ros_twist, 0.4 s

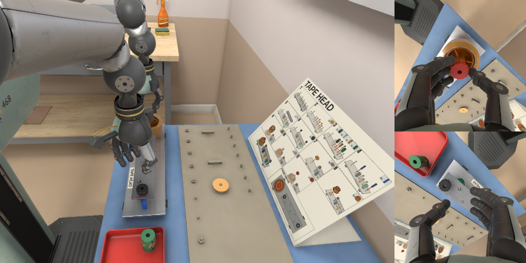R 407 -121 146, 1 0 -100, -70 71 -1, 39, tips 0 -29 145, 23 27 147, 0 28 147, -23 27 146. L 420 149 112, 1 -1 -100, 83 56 0, 32, tips 0 24 145, 23 -19 146, 0 -26 147, -23 -20 145. Base. Camera 475 -539 583, 14 77 -63, 99 -12 7

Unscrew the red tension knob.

right_twist: {linear: {x: 0.000, y: 0.001, z: 0.000}, angular: {x: 0.00, y: 0.00, z: 0.00}}
right_gripper: {position: 0.039}
right_thumb: {thumb_x: 0.000, thumb_y: 0.000, thumb_z: 0.000}
right_index: {index_x: 0.000, index_y: 0.000, index_z: 0.000}
right_middle: {middle_x: 0.000, middle_y: 0.000, middle_z: 0.000}
right_ring: {ring_x: 0.000, ring_y: 0.000, ring_z: 0.000}
left_twist: {linear: {x: 0.000, y: 0.001, z: 0.002}, angular: {x: 0.00, y: 0.02, z: 2.21}}
left_gripper: {position: 0.017}
left_thumb: {thumb_x: 0.000, thumb_y: 0.000, thumb_z: 0.000}
left_index: {index_x: 0.000, index_y: 0.000, index_z: 0.000}
left_middle: {middle_x: 0.000, middle_y: 0.001, middle_z: -0.001}
left_ring: {ring_x: 0.000, ring_y: 0.003, ring_z: 0.000}
cmd_vel: {linear: {x: 0.000, y: 0.000}, angular: {z: 0.000}}
